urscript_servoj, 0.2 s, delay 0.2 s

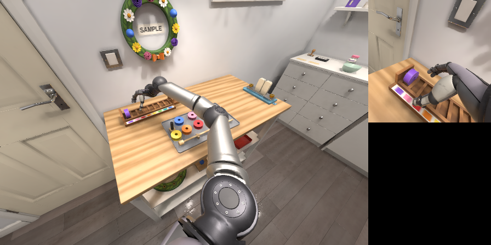R joints 82 63 108 70 -84 -49 22, 643 -318 107, 19 47 -86, 97 -19 11, 67, tips 12 0 105, 20 79 106, 5 79 105, -8 34 55. Torso joints 693. Base. Head -50 45. Camera 102 -65 518, 45 -54 -71, -77 -64 0
servoj([1.4306, 1.0943, 1.8797, 1.2280, -1.4668, -0.8469, 0.3869])
rq_move(44)
set_thumb([0.012, 0.000, 0.105])
set_index([0.020, 0.079, 0.106])
set_middle([0.005, 0.079, 0.105])
set_ring([-0.008, 0.034, 0.055])
set_torso([0.693])
set_base([0.000, 0.000, 0.0000])
set_head([-0.8808, 0.7924])

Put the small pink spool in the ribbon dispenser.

servoj([1.4653, 1.3210, 1.8325, 1.4662, -1.5693, -0.8907, 0.1772])
set_middle([0.005, 0.078, 0.105])
